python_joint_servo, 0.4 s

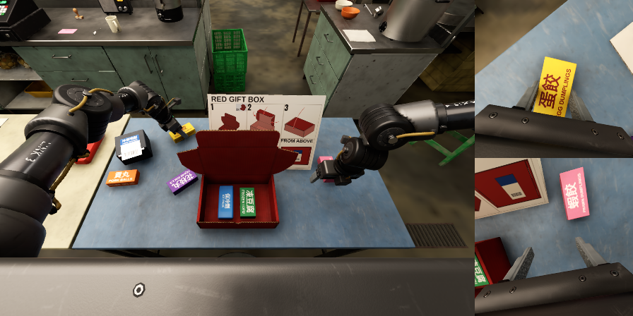R joints 96 46 -124 129 -61 -24 -14, 418 -307 111, 17 0 -99, 1 -100 0, 82. L joints 79 17 -127 38 -34 28 -101, 716 263 24, 21 -27 -94, -79 -61 0, 54. Torso joints 820. Base. Head 0 56. Camera 121 -1 684, 56 0 -83, 0 -100 0
right.servo_j([1.681, 0.808, -2.163, 2.244, -1.071, -0.417, -0.238])
right.gripper.move(0.082)
left.servo_j([1.380, 0.289, -2.209, 0.661, -0.588, 0.490, -1.760])
left.gripper.move(0.054)
torso.move(0.820)
base.move(0.000, 0.000, 0.000)
head.move(0.000, 0.978)

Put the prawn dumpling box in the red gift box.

right.servo_j([1.602, 0.911, -2.173, 1.925, -0.907, -0.316, -0.655])
right.gripper.move(0.086)
left.servo_j([1.516, 0.417, -2.166, 0.921, -0.663, 0.399, -1.743])
left.gripper.move(0.045)
torso.move(0.822)
